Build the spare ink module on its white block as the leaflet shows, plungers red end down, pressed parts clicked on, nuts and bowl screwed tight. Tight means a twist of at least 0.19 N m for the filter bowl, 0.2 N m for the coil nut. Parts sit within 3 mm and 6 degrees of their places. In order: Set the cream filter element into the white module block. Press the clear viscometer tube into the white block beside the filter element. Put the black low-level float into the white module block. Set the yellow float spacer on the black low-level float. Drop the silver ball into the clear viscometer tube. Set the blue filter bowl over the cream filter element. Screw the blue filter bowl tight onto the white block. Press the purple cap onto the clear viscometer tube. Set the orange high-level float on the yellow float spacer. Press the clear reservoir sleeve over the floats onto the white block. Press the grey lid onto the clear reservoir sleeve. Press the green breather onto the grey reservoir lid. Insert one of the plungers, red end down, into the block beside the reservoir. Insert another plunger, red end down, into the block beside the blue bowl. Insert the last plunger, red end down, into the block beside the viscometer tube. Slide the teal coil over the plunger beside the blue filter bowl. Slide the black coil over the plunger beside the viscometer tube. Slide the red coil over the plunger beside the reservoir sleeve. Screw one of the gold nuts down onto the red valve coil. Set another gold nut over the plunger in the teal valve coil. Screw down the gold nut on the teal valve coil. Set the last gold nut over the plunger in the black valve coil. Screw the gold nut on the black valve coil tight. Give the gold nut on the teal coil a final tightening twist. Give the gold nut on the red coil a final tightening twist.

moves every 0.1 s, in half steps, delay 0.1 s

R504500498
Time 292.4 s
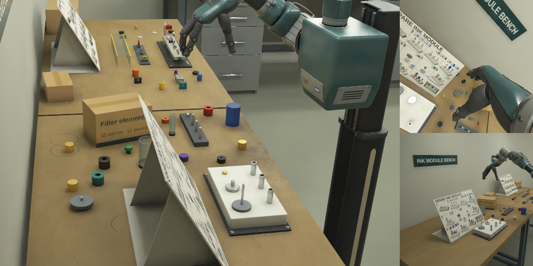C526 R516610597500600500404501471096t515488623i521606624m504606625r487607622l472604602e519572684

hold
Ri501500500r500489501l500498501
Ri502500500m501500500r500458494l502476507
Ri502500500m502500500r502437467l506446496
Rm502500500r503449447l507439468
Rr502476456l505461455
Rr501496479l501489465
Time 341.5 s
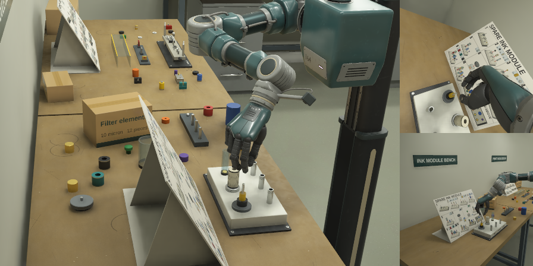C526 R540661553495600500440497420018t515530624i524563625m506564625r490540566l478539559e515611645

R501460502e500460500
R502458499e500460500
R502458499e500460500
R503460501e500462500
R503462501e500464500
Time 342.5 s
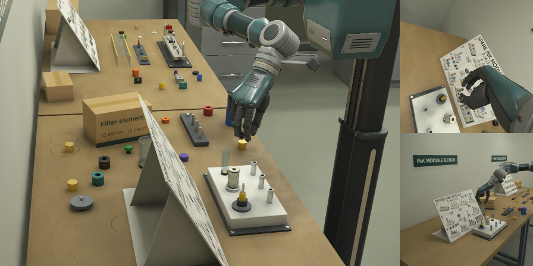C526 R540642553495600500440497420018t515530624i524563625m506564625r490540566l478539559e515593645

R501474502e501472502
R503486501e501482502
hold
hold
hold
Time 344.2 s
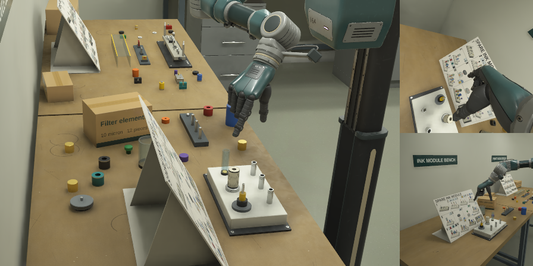C526 R540638553495600500440497420070t515488623i515603625m506544575r490540566l478539559e515587645

R497498511500502500500t500510502i500494501
R491498525500504500500t500515502i500489501
R479504550500512500500t500515499i500489500
R468516571500522500500t500510495
R454528597500534500500t500509489i500493490
R447536614501542497500t501511484i501489483e474530584
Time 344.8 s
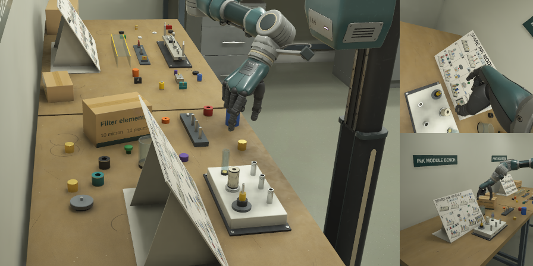C526 R536639562495600500433497426047t515505623i515590626m506544575r490540566l478539559e512588652

R445542622501548497500t501510487i501490484
R445546627502554499500t501512492i501491491
R445546627500558500500t501510497i501490497
R447546626500562500500t501511499i501490499e489502583
R449546626500564500500t500502500i500499499e488472572
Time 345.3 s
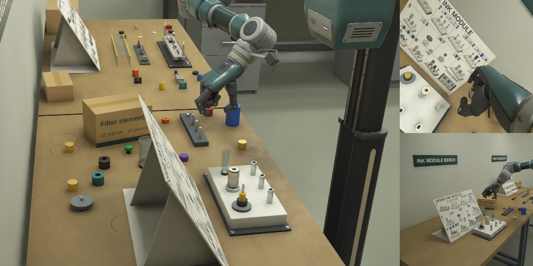C526 R522650593497600501408498461022t516522607i516573608m506544575r490540566l478539559e507595675

R454544626502566499500t500500499i500499499m500500498r500500499l501501499e491464564
R462544629502566499500t500496500i501495500m500500499r499500500l501500500e495476568
R468544632500566500500t501501500i501496501m500499500r499500500e502486572
R475546636500568500500t501503500i501496500m500500501r500500501l500500501e509504581
R482546636500568500500i500498500e513504584
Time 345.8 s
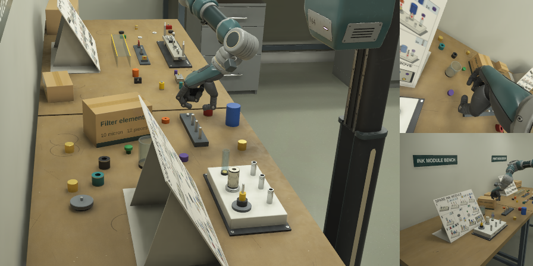C526 R510662626499600501402499518016t517524606i518566608m506543574r490540566l479539559e505590694

R489546637500564500500t500504500e517500584
R492542635500562500500t499500500r500500499
R494542634500560500500t500502499i501496499m500500498r500500498l500500498
R497544635500558500500t500499500i500499500m500500501r500500499l501500500
R499546634500552500500t500502499i500498499m500500499l500500499
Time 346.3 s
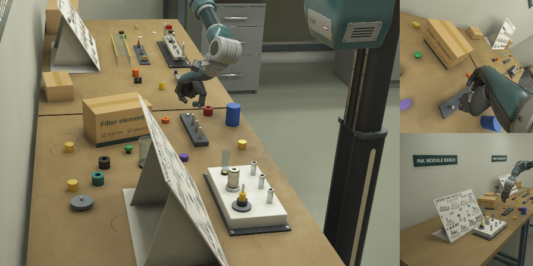C526 R507673662500600500427500568011t517528606i518564608m506544574r490540566l479539559e511592717

R499544630500546500500t500501501i499502501m500500501r500500501l500500501
R498540612500536500500
R498536590500528500500
R499528557500516500500
R499520532501508502500
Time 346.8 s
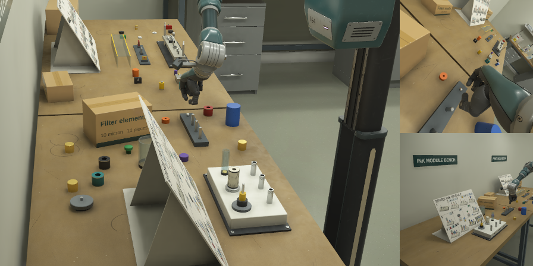C526 R506686695500600500459500591009t517530607i518564608m506543574r490540566l478539560e525593740

R502510512
hold
hold
R502498499
hold
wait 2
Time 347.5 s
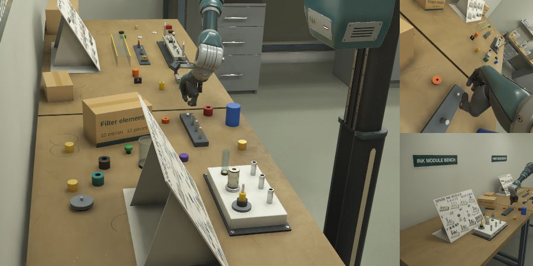C526 R505688697500600500461500592009t517530607i518564608m506543574r490540566l478539560e525593740

hold
hold
R503498496
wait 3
R504508495
R506518494
R506532494
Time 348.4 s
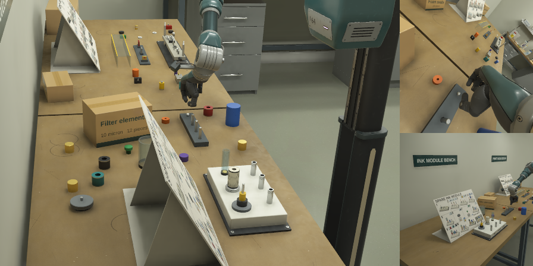C526 R506689697500600500461500592009t517530607i518564608m506543574r490540566l478539560e525594740

R506538494
R504538495
R504532498
R502524499
R502516499
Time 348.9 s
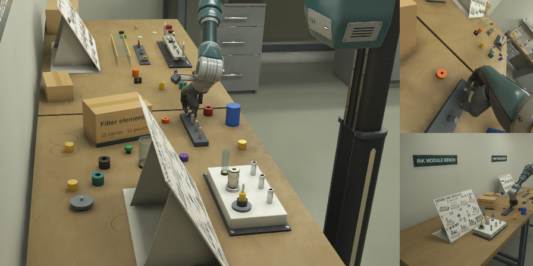C526 R506698696500600500461500592009t517530607i518564608m506543574r490540566l478539560e524599736

R504508498
hold
hold
Rt500503500i500498500
Rt500505500i500495500
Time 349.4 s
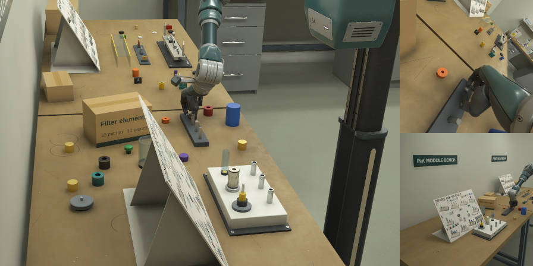C526 R506699696499600500461500592009t517530606i518564607m506543574r490540566l478539560e524600736

hold
Ri500496501
R504502498t500500501i500496501
Rt500496500i500496501
Ri500495500
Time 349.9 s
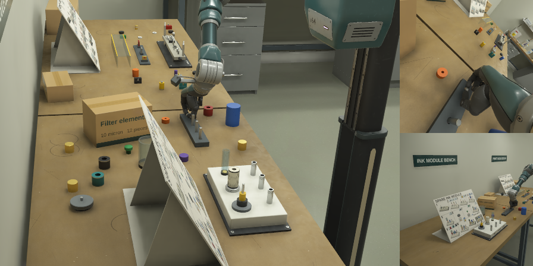C526 R506699696499600500461500592002t517534607i518558608m506543574r490540566l478539560e524600736

Rt500501499i500500499
Rt501505498i501498498m500500497r500500497l501500497
Ri500499499
Rt500503499m500500497r500500497
Ri500498500m500500497r500500497l501500498
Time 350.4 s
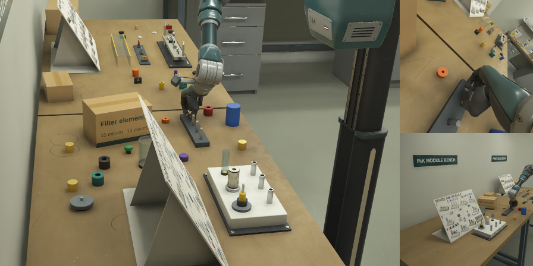C526 R506699696499600500461500592001t518534605i519557606m506544571r490540563l479539557e523600736

Rm500500497r500500497l500500498
Rm500500497l500500498
Rm500500497r500500497l500500498
R502500499
R504488498m500500497r500501498l500501498
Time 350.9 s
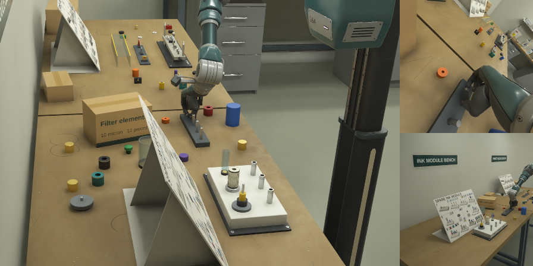C526 R506699696499600500461500592001t517534606i519557607m506544567r490540560l479539554e523600736

R503472494
R508452477500504500500t500503499i501496498m500501498l500501499
R513440457500508500500r499501499l500501499
R520438426500516500500
R525444398502526499500
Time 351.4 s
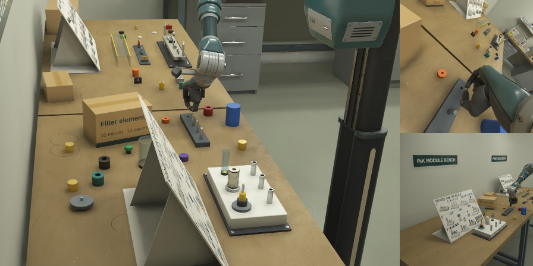C526 R508689690500600500464500593001t517534606i519557607m506545564r490541558l478541552e523597735

R531456379502536499500e446512398
R534468371499540498500e440492373
R533474369500544500500e442472356
R534476371502548499500e455466356
R534476371500550500500e473472363
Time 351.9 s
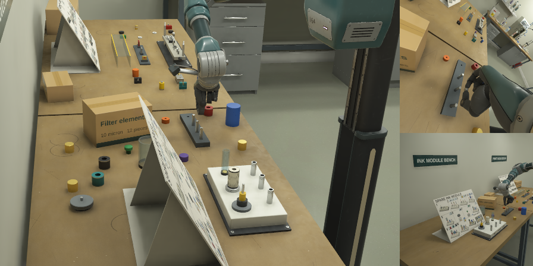C526 R515679659500600501497499600001t517534606i519557607m506545564r490541557l478541552e509597708

R534478371500550500500e489490381
R533478369499550498500e504522401
R534478371499550498500
R532480377499546498500
R532482381498542501500
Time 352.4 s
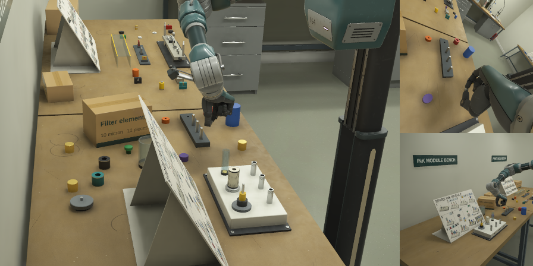C526 R523673626501600502541498591001t517534606i519557607m506545564r490541557l478541552e507597678

R528484390498536501500
R525486403500530500500
R521490416500524500500e528516438
R521494428498518501500e531528447
R516500444498512501500e528524458
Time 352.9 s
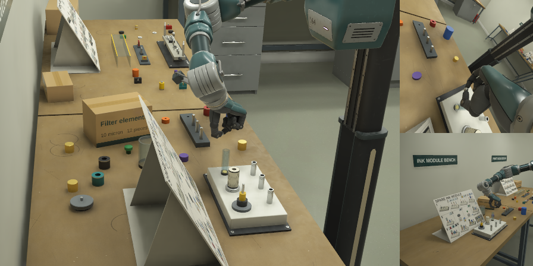C526 R530670599501600502566498575001t517534606i519557607m506545564r490541557l478541552e515603654

R513504457498508501500
R508508473
R505508484
R503506494
hold
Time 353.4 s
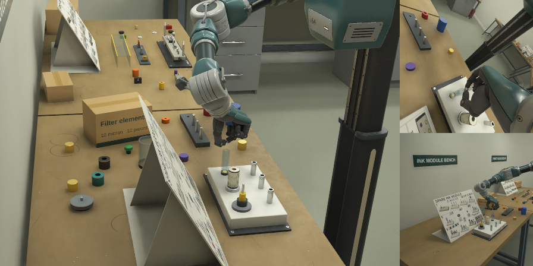C526 R531671592501600501568499573001t517534606i519557607m506545564r490541557l478541552e518605648

hold
R501500502
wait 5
R504500503
hold
hold
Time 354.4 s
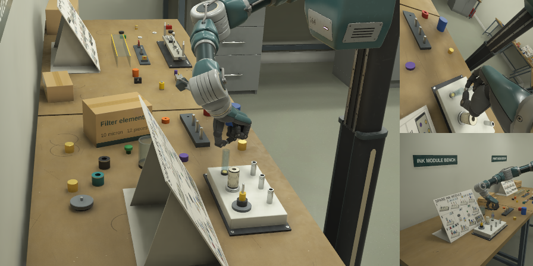C526 R532672592501600501568499573001t517534606i519557607m506545564r490541557l478541552e518605648

hold
R503508501
R505516502498500501500
R505518502
R504514503
R503510501
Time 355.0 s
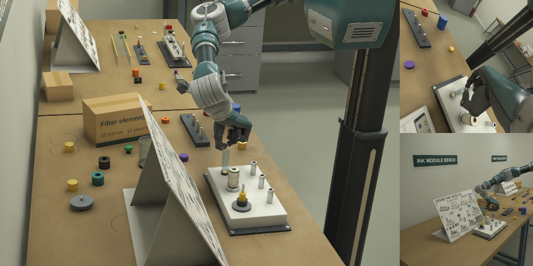C526 R532674592501600500568499573001t517534606i519557607m506545564r490541557l478541552e519606649

R503506501
hold
R503500501
hold
hold
Rt501502499i500498499
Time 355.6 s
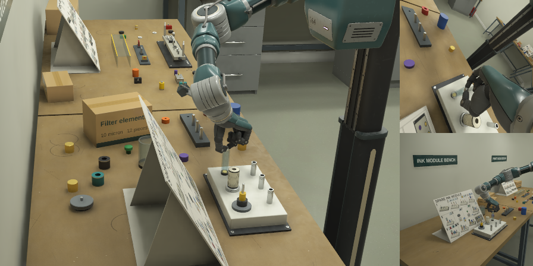C526 R532676592501600500568500573001t517534606i519557607m506545564r490541557l478541552e519607649

Rt500499500i500499500
R503498501i500501500
Rt500498500i500502500
R502496499t500498500i500503500
R502494499t500497500i500503499
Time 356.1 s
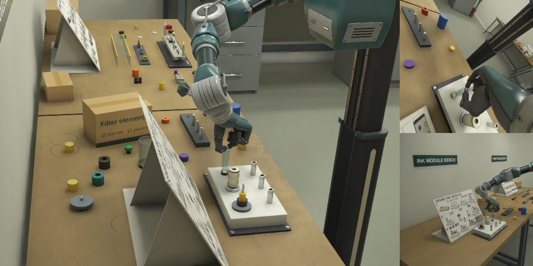C526 R532676592501600500568500573004t517533606i519558607m506545564r490541557l478541552e519607649

R502490499i499504500m500499503r500500502l500500502
R501484502i499504500m500500506r500500504l500500503
R501474502m500500506r500499503l500499503
R503466501m500500506r500500502l500499502
R503470501m500499504r500500502l501498504
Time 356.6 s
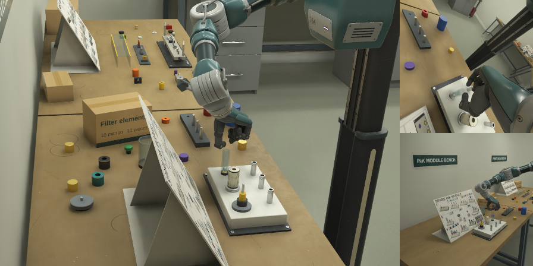C526 R532671592500600500568500573009t517530606i518564607m506544570r490541561l478540555e518605649

R503478501m500499503
Rm500500502r500500502
R502496499r500500502l501500502
Rr500500502
Rr500500502
Ri500500501
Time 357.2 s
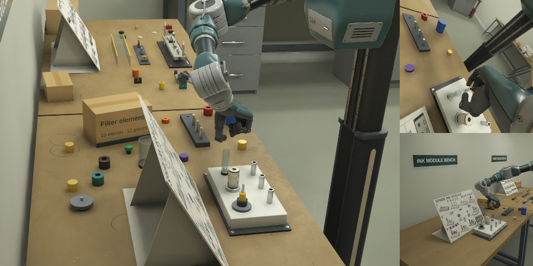C526 R532668592501600500568500573009t517530606i518564607m506543574r490541565l479539560e517603650

Rt500497504i499504506m500500504
Rt500486514i499516515m499502520
Rt502471518i501530517m498523542
Rt499466513i503534510m500555545r500499501
Rt499473504i505524501m501554529
Rt497486498i506511498m502540508
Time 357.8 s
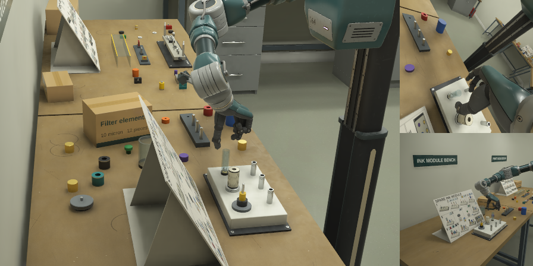C526 R532668592501600500568500573076t518498625i519599626m505578623r490540566l479539560e517603650

Rt498494498m501518500
hold
Rm500503500
Rt500504501i500496501m500499500
R503490505t500510501i500489501m500493499
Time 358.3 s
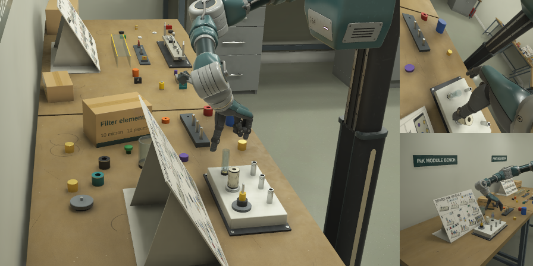C526 R532668592501600500568500573096t515489623i524605624m506606626r490540566l479539560e517603650

R504480512t500515501i500484501m500488500
R505474536500502500500t500513500i500487500m500488500
R509476563500504500500t500512500i500488500m500487500e466476563
R509486590500508500500t500507500i500495500m500488500e460474587
R511496605500510500500t500507500i500495500m500489500
